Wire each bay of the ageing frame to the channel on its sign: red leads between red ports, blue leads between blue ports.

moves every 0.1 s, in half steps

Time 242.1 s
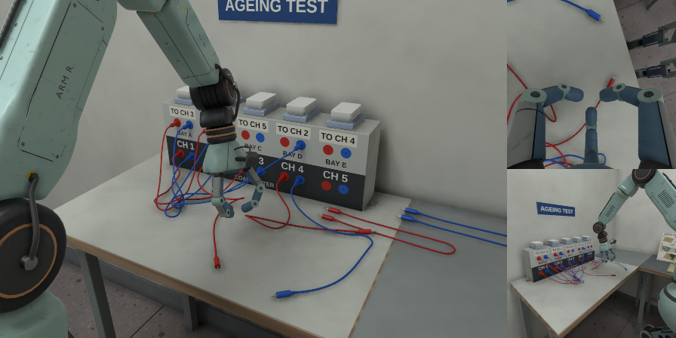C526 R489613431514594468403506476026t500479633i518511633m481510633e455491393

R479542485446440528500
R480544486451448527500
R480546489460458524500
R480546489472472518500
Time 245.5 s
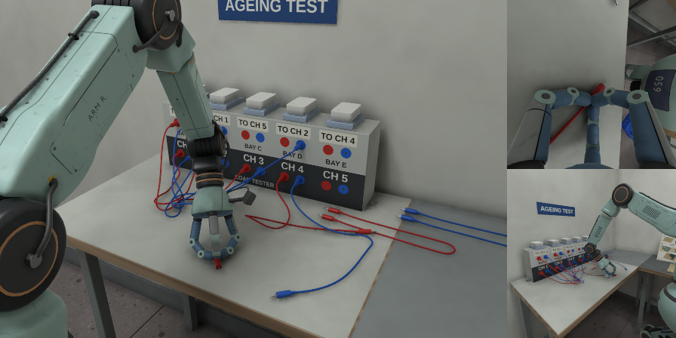C526 R479636425510579440420470448001t500491631i507504630m493507632e458514416

Rt500505497i496498498m506493494
hold
Rt500506497i495497497m507492494
R499502494
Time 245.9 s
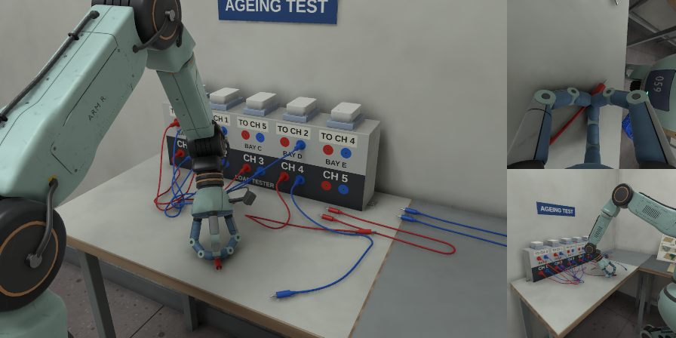C526 R479635425510579440420470448001t500491632i506503629m493507632e458514416

R499484494t500507496i494497496m509492492
R500462497500504500500t500508495i493496495m510491491
R502440501508514496500i492496495
R503436503519532490500
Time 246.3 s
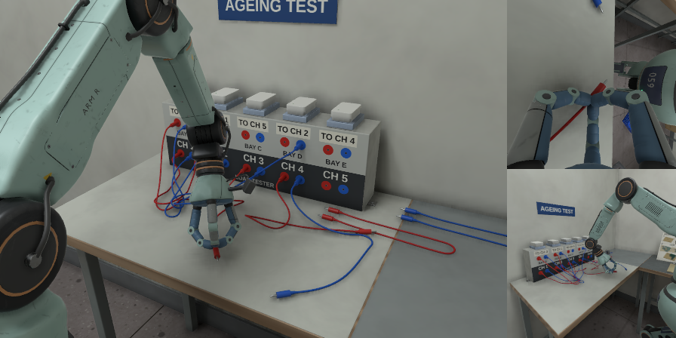C526 R479628425508581441418472451001t500492632i506503630m493507633e457508412

R508440506531554484500
R511446512537570481500
R512452517538576482500
R512460520537578484500
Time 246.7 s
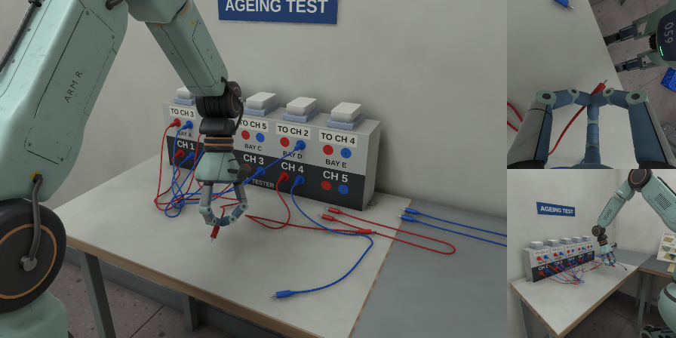C526 R481617428496593463401492491001t500492632i506503630m493507633e457495397

R515462523536580485500
R515462526534582487500
R517464527532582490500
R517466527531580494500t500510493i491495493m512490489
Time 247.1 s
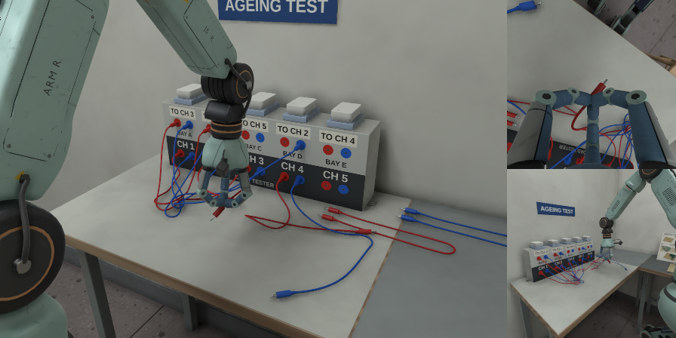C526 R485608435493600496417496556001t500492632i506503630m493507633e455486385

R516468531531582497500t500509494i491495494m511491490
R517470532528582500500t500510493i490494492m513490488
R517472532529582503500t500511492i488493491m514489487
R519472534529584506500t500510493i490494492m513490488
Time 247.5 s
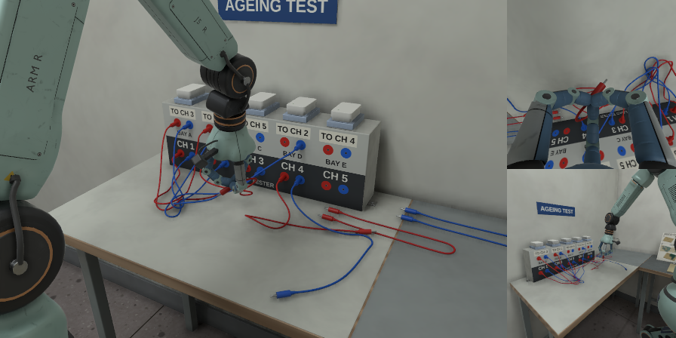C526 R489601443498598522465479591000t500492632i506503630m493507633e452482377

R518472535529582509500t500512492i488493491m514489487
R519474539529582511500t500512491i488493490m515488485
R521476541533582514500
R521478541531580516500t500513491i487493489
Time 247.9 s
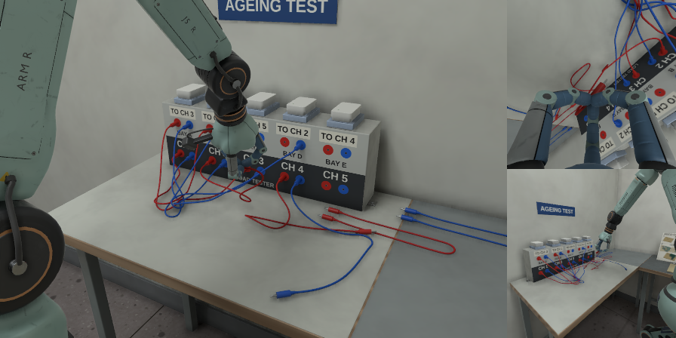C526 R494595452510590541526458587000t500492633i506503630m493507633e450480374

R520480542532578518500
R521480546532578521500
R523482548532578524500
R525486549534578525500
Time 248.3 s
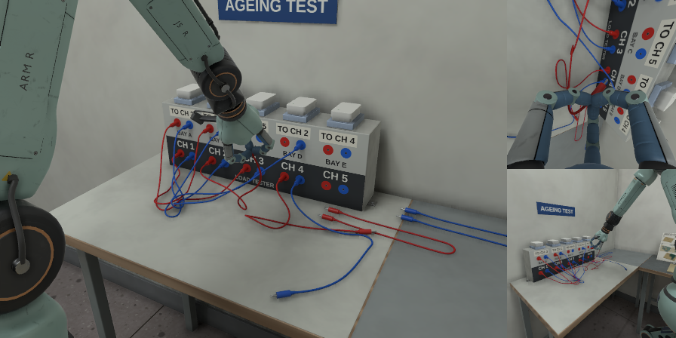C526 R499591462524582552575450544000t500492633i506504631m493507633e449480375

R523492550535576526500
R525496554535572526500
R525504554532562524500
R527512556527548520500
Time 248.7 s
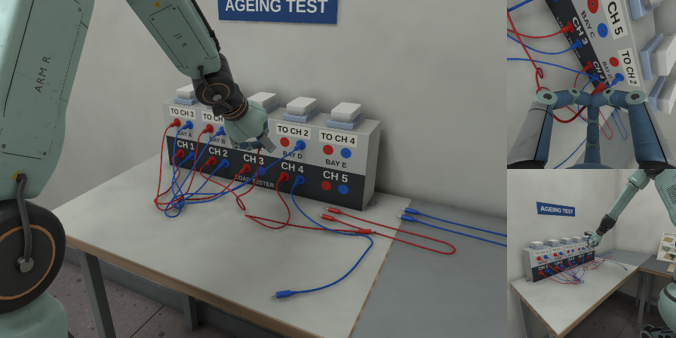C526 R505592473537574556592463488000t500492633i506504631m493507633e452484382

R531520560518524510500
R531524557
R524522546501500498500
R514514533i487492489m516488485
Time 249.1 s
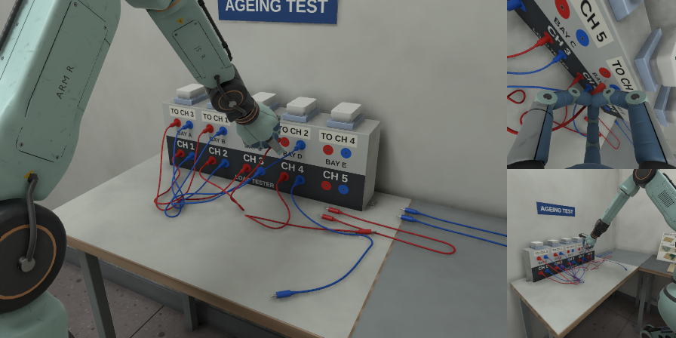C526 R511597484539572558592466480000t500492633i506504631m493507633e456491392

R507504516t500510492i490494492m513489488
Rt500509493i491495493m512490489
hold
hold
hold
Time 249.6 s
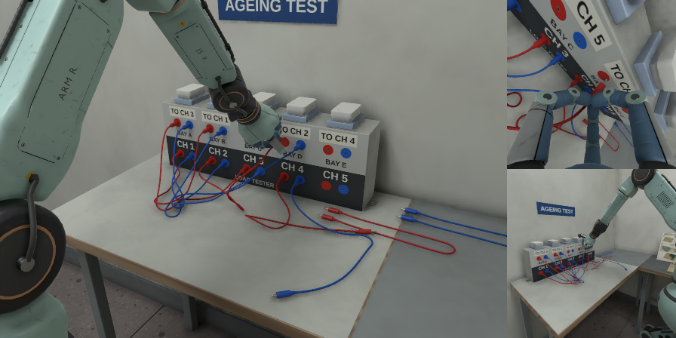C526 R512597485539572558592465481000t500492633i506504631m493507634e457492393

hold
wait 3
R495508506499502502500
R493516512500504503500
R500518510
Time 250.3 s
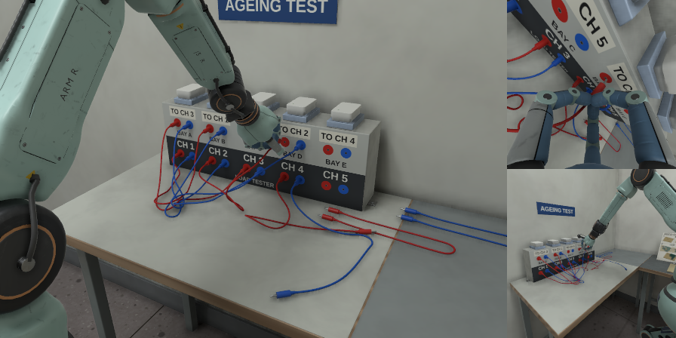C526 R511598486539572557592466479000t500492633i506504631m493507634e457493395

R506514505500502500500
R510508503
R510508503
R509506508
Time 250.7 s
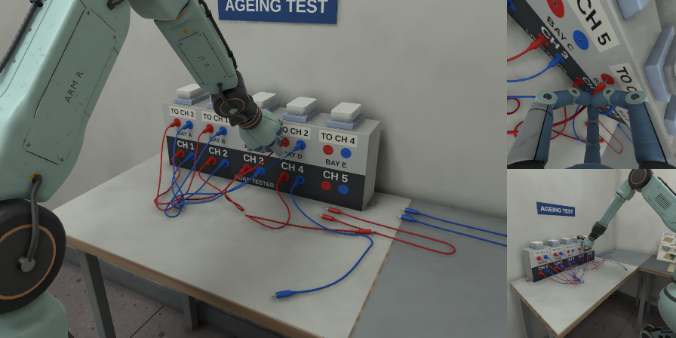C526 R513601487540572557592466479000t500492633i506504631m493507634e459495397

R507502511
hold
Rt500511493i490494492m513489488
Rt500512491i488493490m515488486
Rt500513490i487492489m516488484
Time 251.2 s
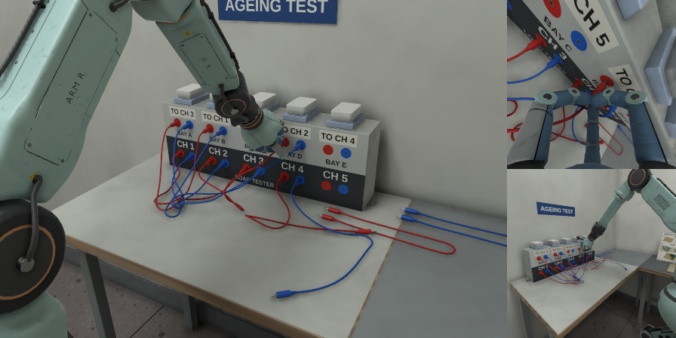C526 R514601488540572557592466479000t500492633i506504631m493507634e459496397

hold
hold
R507500501504500495500t500515488i484490485m519486480
R507500504510498490500t500516487i483490484m520485479
R503500505515496491500
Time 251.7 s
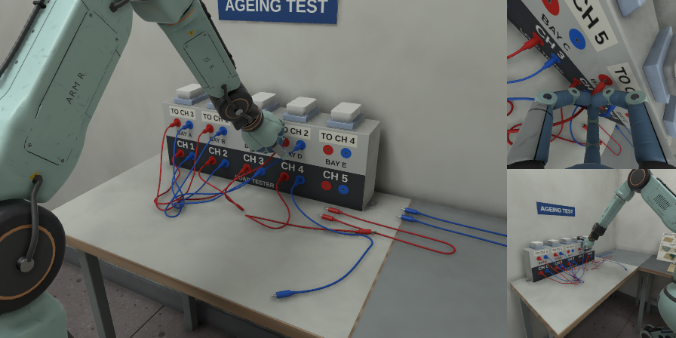C526 R514601488542569559591464478000t500492633i506504631m493507634e459496397

R502498507516496490500
R505498507521496487500
R504498508527494483500
R505496509528492482500
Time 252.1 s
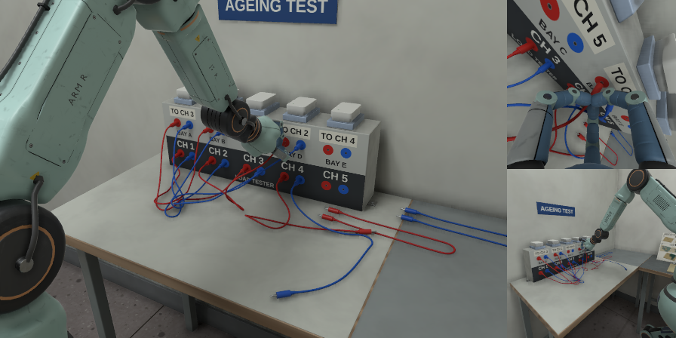C526 R514601489545555570588459475000t500492633i506504631m493507634e460497398

R507496511529492480500
R508496512532492480500
R507496514528494482500
R509496518517496488500
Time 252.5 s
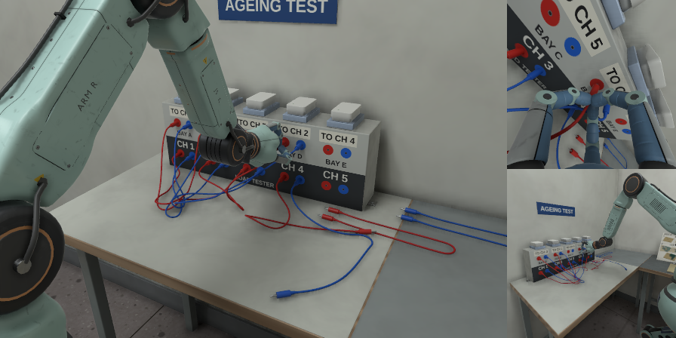C526 R514600489547534581583453471000t500492633i505504631m493507634e464502402

R512494523
R515494526
R514496524504500498500
R515496528
